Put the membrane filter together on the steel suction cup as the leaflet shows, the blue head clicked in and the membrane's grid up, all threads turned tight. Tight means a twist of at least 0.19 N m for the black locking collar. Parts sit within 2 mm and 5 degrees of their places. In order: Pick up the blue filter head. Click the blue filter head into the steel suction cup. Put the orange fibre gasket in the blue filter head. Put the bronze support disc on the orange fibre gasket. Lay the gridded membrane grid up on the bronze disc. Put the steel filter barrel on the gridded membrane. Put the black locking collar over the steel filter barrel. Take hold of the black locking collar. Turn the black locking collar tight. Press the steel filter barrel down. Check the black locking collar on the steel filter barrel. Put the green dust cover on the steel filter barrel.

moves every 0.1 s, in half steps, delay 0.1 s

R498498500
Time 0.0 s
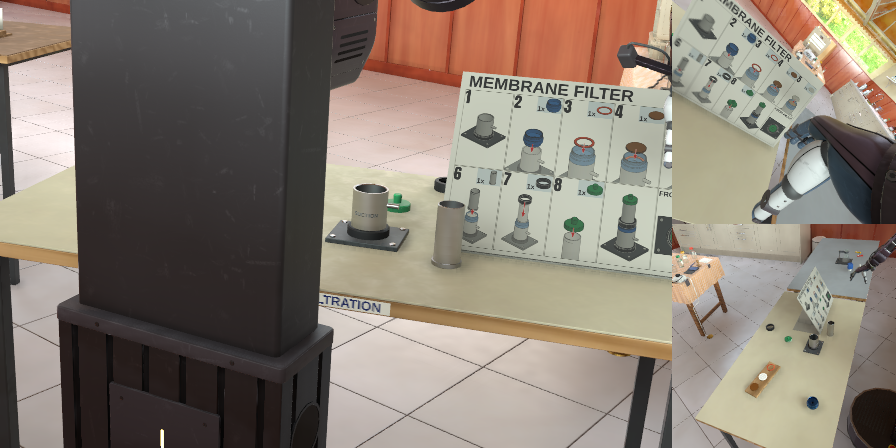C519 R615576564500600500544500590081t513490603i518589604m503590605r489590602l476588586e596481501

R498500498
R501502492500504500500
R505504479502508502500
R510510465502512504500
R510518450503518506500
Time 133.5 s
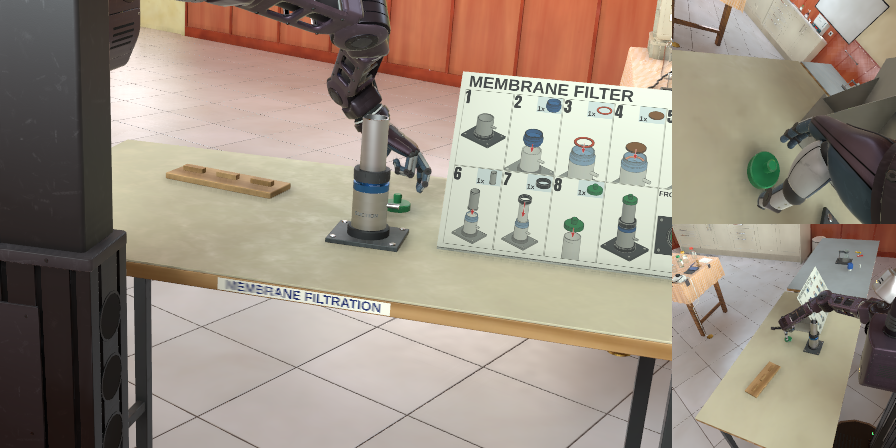C519 R533624675500600500600500498066t512500604i520579606m505579605r492534555l482533550e509544617

hold
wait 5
R498508498
R500520500
R500528500
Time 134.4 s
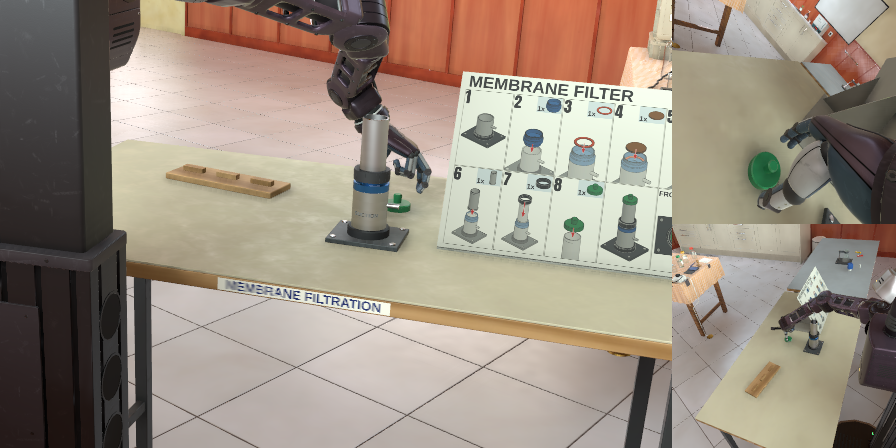C519 R533625675500600500600500498066t512500604i520579606m505579605r492534555l482533550e508545618

R500528500
R498524498
R496518498
R498508498
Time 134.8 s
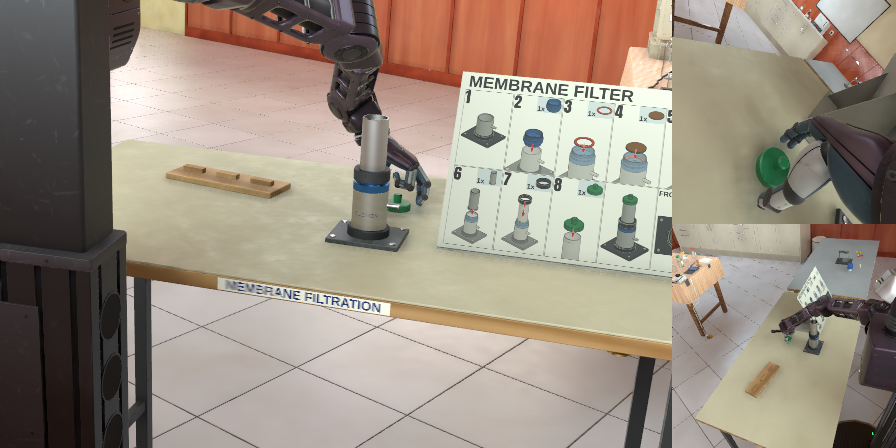C519 R534632675500600500600500498066t512500604i520579606m505579605r492534555l482533550e505549619

R498502500
hold
hold
Rt501507500i500496499m500494500
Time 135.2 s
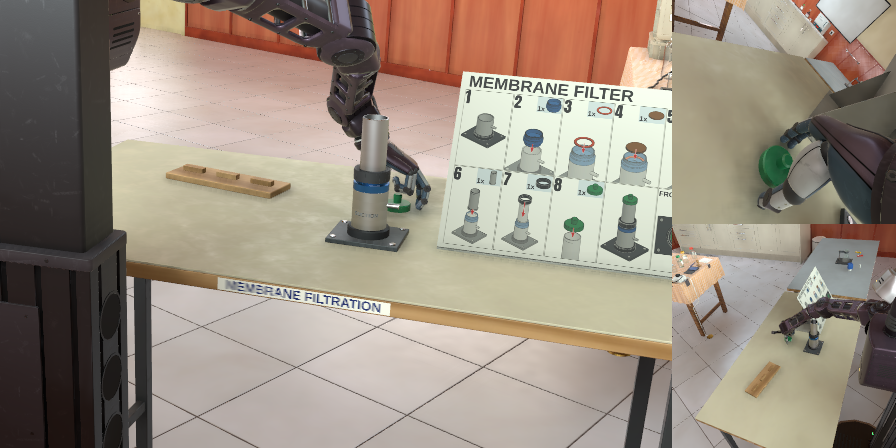C519 R534632675500600500600500498066t512500604i520579606m505579605r492534555l482533550e504550619

Rt501513500i500490499m500488500
Rt500513500i500489500m500488500
Rt500502500i500499500m500499500
Rt500504500i499498500m500499500r500500499l500500499
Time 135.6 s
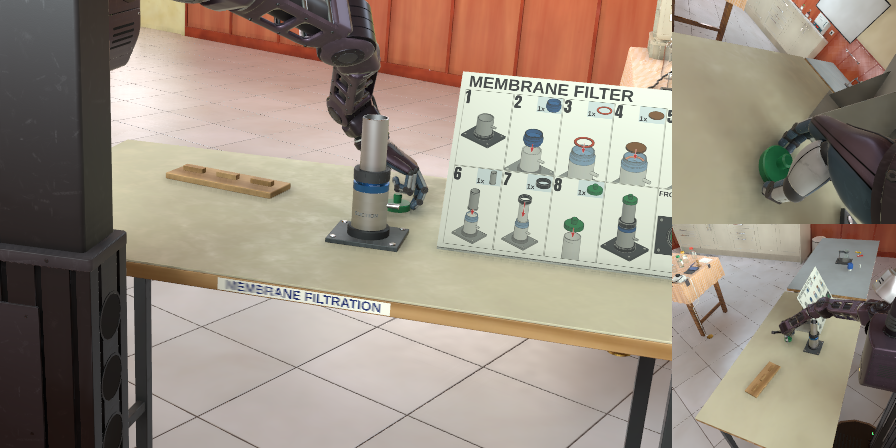C519 R534632675500600500600500498046t513510604i520569605m505569605r492534555l482533550e504550619

Rr500500498l500500498
R498496498i500497500r500500497
R498480498t500504500m500497500l500500498
R498462498i500498500r500500498l500501498
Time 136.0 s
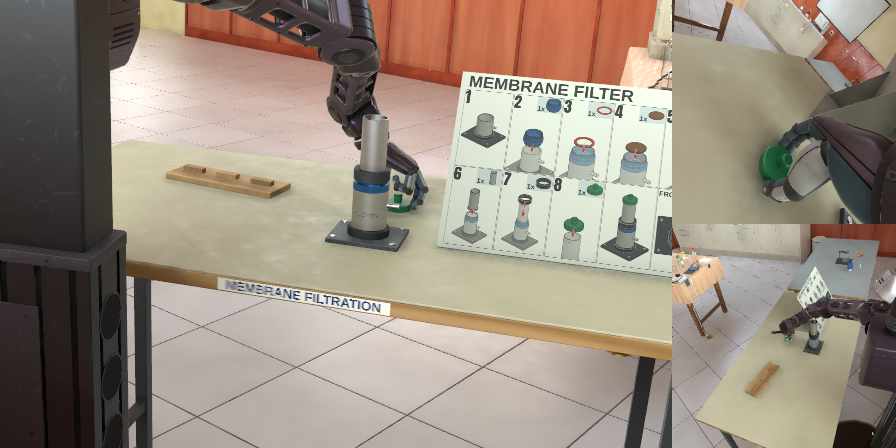C519 R534631675500600500600500498045t513511604i520569605m505569605r492534553l482533548e505549619

R497438496500498500500t500505500i500498500r499501498
R495418493500496500500m500497499
R496404487500484500500e551430464
R494402481500472500500
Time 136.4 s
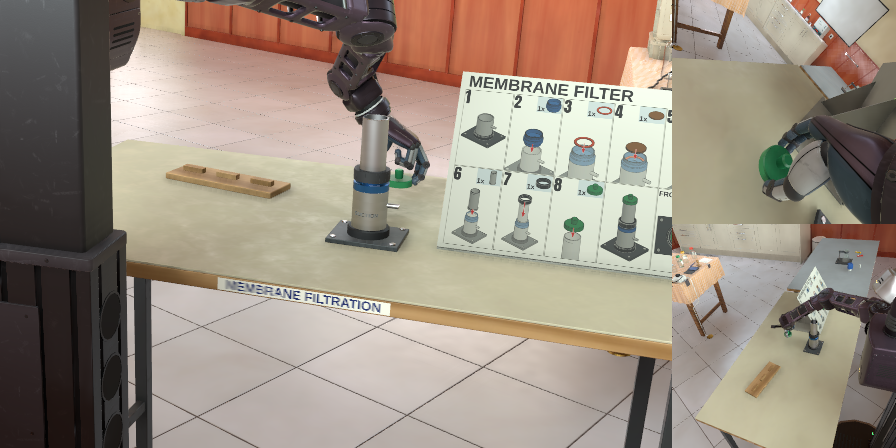C519 R533613673501600500600499506045t513511605i520568605m505569605r491535551l482534546e514538613

R491406477500466502500
R489414474500464502500
R490420470498462500500
R488426468498462500500
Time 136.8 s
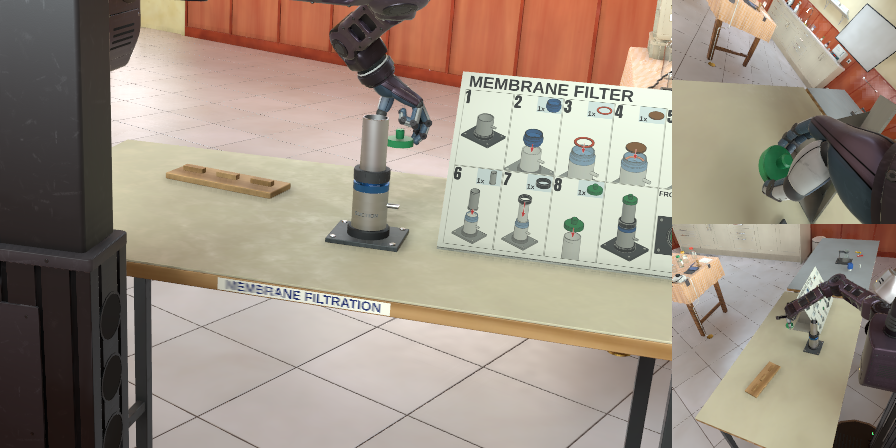C519 R532597669500600500596500528045t513511605i520568605m505569605r491535551l482534546e523527600

R486430466500464500500
R485432462500464500500
R484436456500464500500e520476422
R482440451498464502500
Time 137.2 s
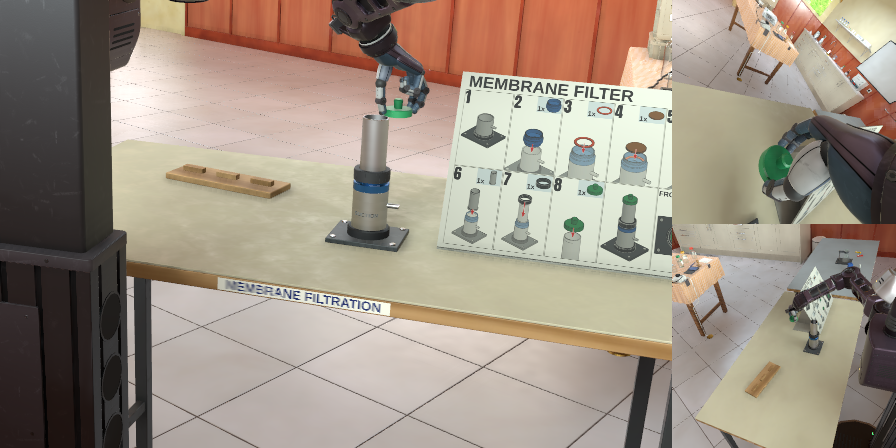C519 R529583661501600501585499552045t513511605i520568605m505569605r491535551l482534546e529521585

R481446443498464502500
R478452437500464500500
R473460426500464500500
R470472420500466502500
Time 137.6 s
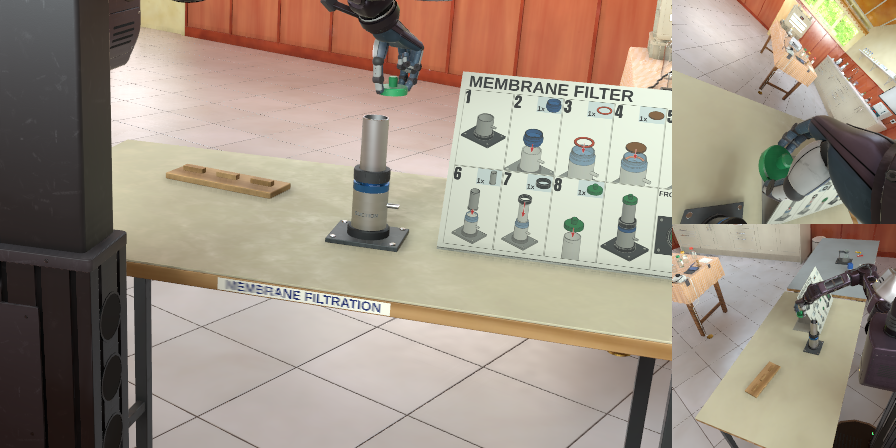C519 R524572646501600500566499575045t513511605i520568605m505569605r491535551l482534546e531521566

R471496424498474502500
R474518434498486500500
R482528455
R487528476
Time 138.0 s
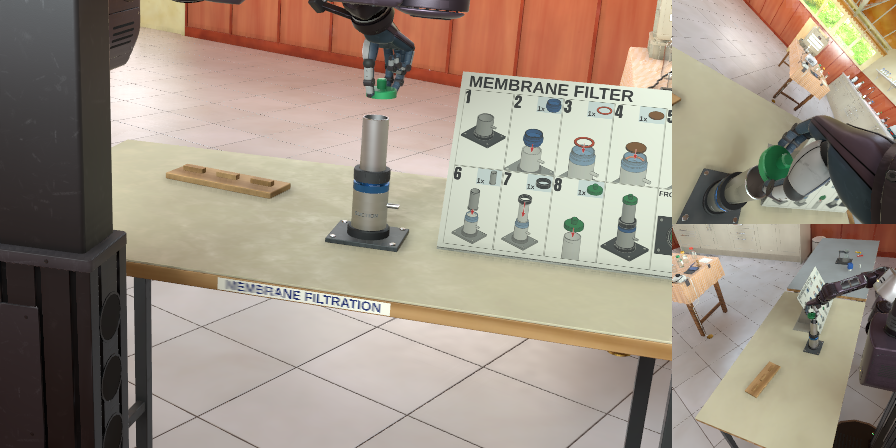C519 R520575634501600500559499581045t513511605i520568605m505569605r491535551l482534546e529525551

R493518491500500502500
hold
hold
hold
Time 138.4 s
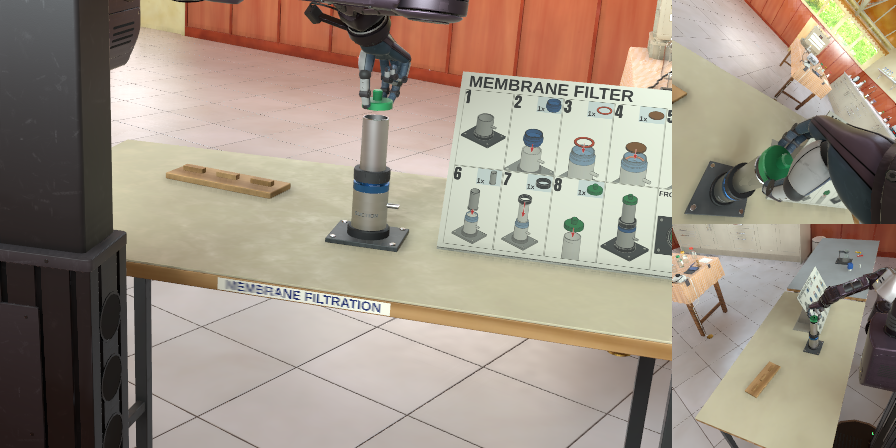C519 R519577633500600500559500581045t513511605i520568605m505569605r491535551l482534546e529525550

hold
hold
hold
R499500504
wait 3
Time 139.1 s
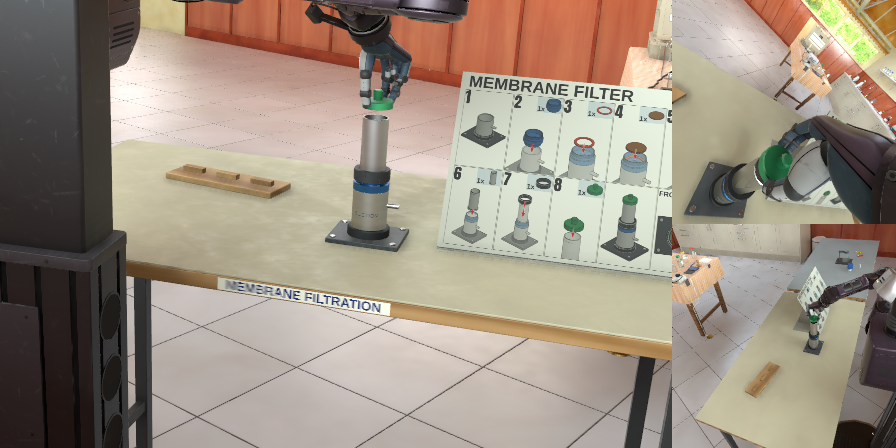C519 R520577633500600500559500581045t513511605i520568605m505569605r491535551l482534546e529525551

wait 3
R498502502
R496506501
R496512501
R498516500
R498518500
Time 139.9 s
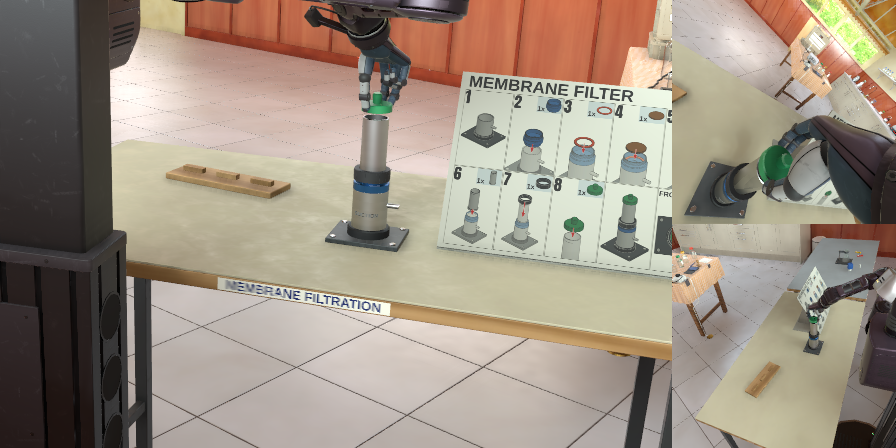C519 R519580633500600500559500581045t513511605i520568605m505569605r491535551l482534546e529525551

R498518502t501505499i499498500m500498500
R498518502
R498516500
hold
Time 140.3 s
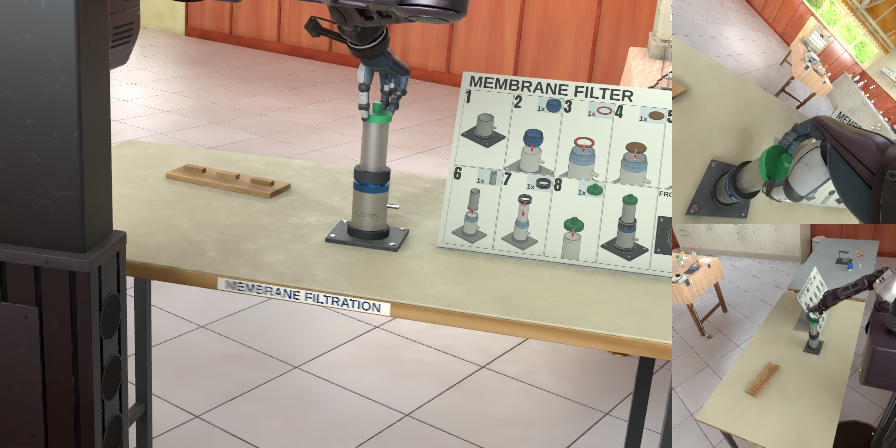C519 R519584633500600500559500581045t513511604i519568605m505569605r491535551l482534546e529525552

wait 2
Rt500502500i500499500m500499500
R498498502t500499500i500499500m500499500
R498486502t500498500i500502500m500502500
R498468502t500496500i500505500m500505500e495506489
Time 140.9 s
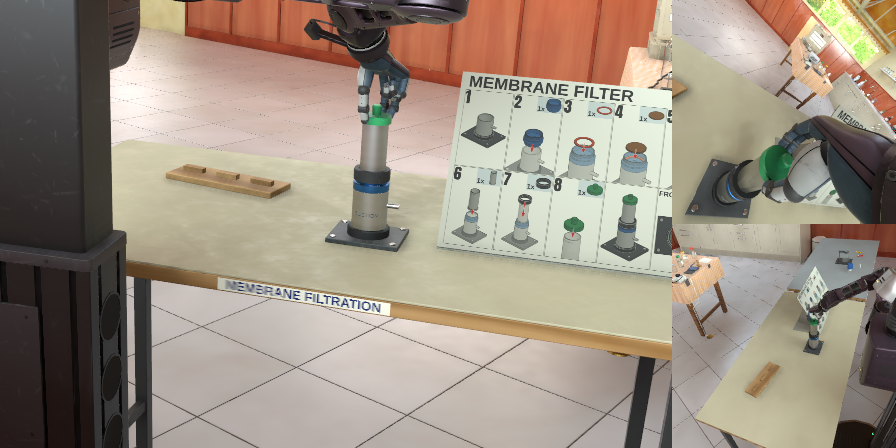C519 R519582633500600500559500581047t513510604i519569605m505569605r491535551l482534546e529525552

R500444498t500489500i500511500m500511500r500500501l500500501
R507430491t500489500i500510500m500510500r500499502l500499502
R530434474r500499503l501499502
R550446456l501499502
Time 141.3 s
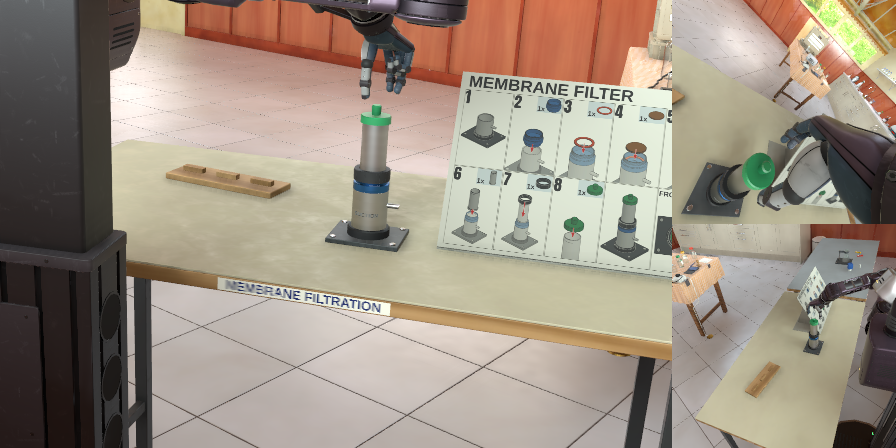C519 R522570631500600500559500581068t513499604i520580605m505580605r491534553l482533548e528526546

R557464451r500500502
R552478454t499499500l500500501
R541486467r500500501l500500501
R527490479
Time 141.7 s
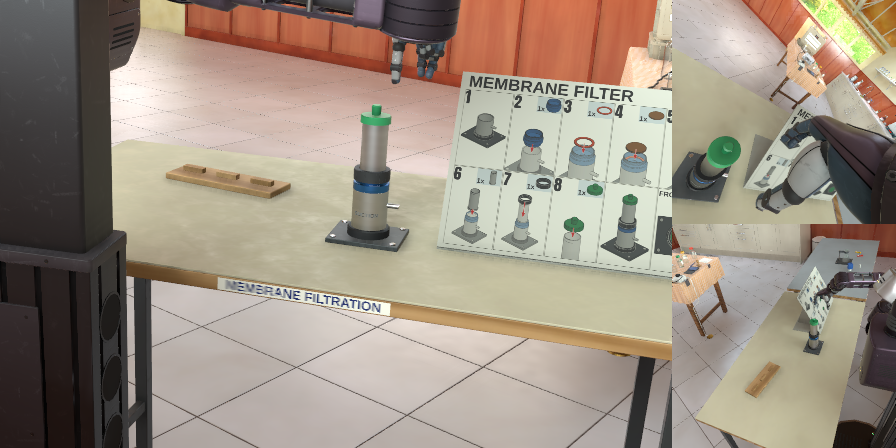C519 R533564622500600500559500581070t513498604i519580605m505581605r491534555l482533549e524529535

R513494490
hold
hold
hold
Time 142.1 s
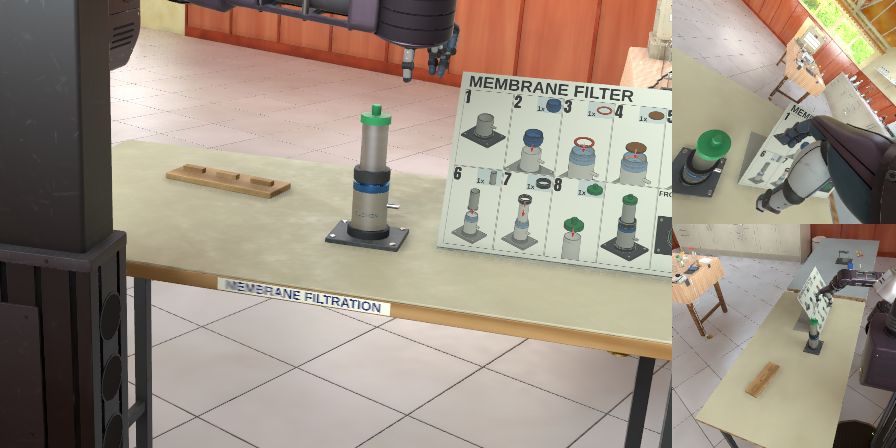C519 R535564620500600500559500581071t512497604i519580605m505581605r491533555l482533550e523529534

hold
hold
hold
hold
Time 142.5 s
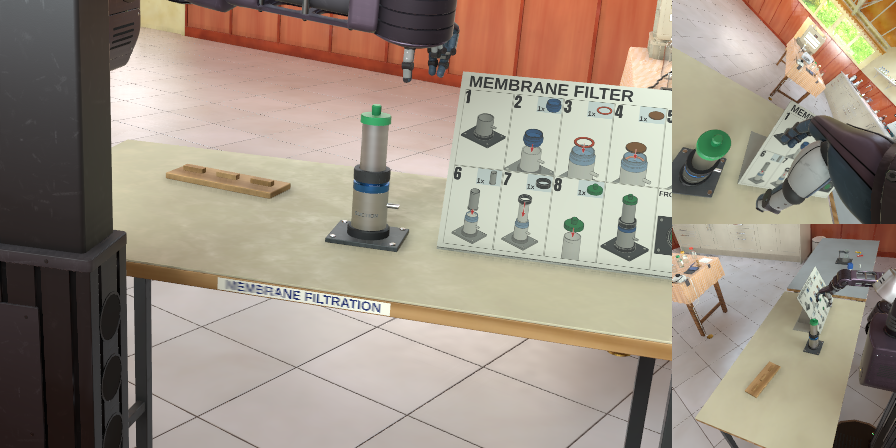C519 R535564620500600500559500581071t512497604i519580605m505581605r491533555l482533550e523529534

hold
hold
hold
hold
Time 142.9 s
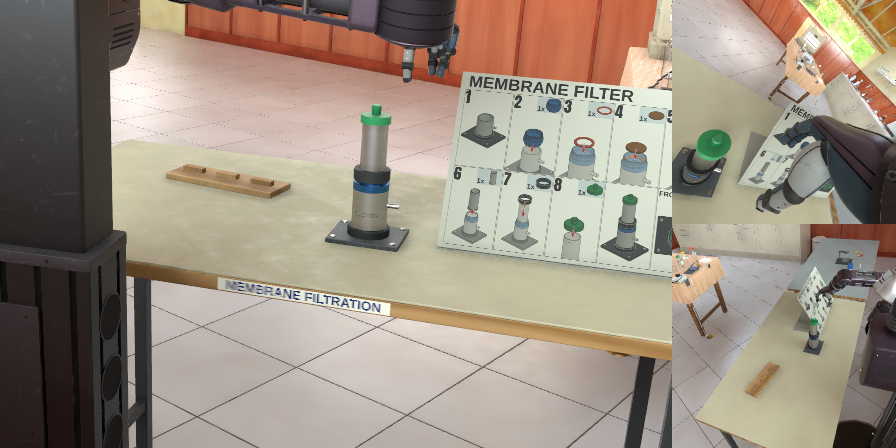C519 R535564620500600500559500581071t512497604i519580605m505581605r491533555l482533550e523529534

done
